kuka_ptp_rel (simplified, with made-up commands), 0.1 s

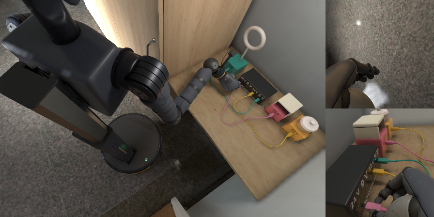R joints 5 12 16 102 -39 -85 119, 465 -540 886, 57 -39 -72, -57 -82 0, 2, tips 16 35 124, 16 60 126, 7 45 63, -10 43 56, -22 41 51. L joints -26 25 -32 103 -14 -96 77, 118 276 640, -63 11 -77, -56 -76 35, 96, tips 15 12 123, 21 -106 124, 4 -106 125, -13 -107 122, -28 -104 102. Torso joints 750. Base. Camera -152 -387 1648, 36 18 -92, 44 -90 0

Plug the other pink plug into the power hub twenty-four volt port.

R: PTP_REL {A1 0.18, A2 0.08, A3 0.05, A4 -0.28, A5 0.05, A6 0.12, A7 0.01}
R: GRIP(0.0)
